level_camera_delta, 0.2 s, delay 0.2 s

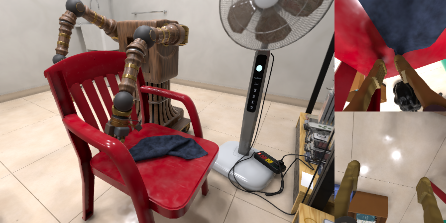R -577 374 1001, 0 100 0, 83 0 -56, 100. L -211 441 565, -25 94 -22, 69 1 -72, 16. Camera 826, 0 42 91, 100 0 0

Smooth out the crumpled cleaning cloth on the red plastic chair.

R500500500 L507445506500500500519
